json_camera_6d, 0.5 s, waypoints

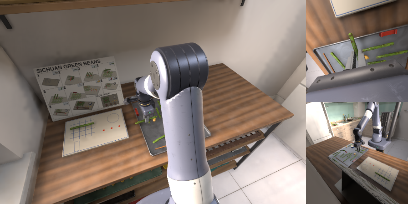R -36 88 774, 1 72 69, -38 -64 67, 10. Base. Camera 674, 0 -72 -70
{"arm": {"position": [-0.036, 0.088, 0.774], "rotation": [-0.924, 0.273, -0.269, -0.383, -0.639, 0.667], "gripper": 0.010}, "base": [0.000, 0.000, 0.000]}

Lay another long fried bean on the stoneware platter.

{"arm": {"position": [-0.229, 0.102, 0.759], "rotation": [-0.936, 0.250, -0.249, -0.353, -0.647, 0.676], "gripper": 0.008}, "base": [0.000, 0.000, 0.000]}
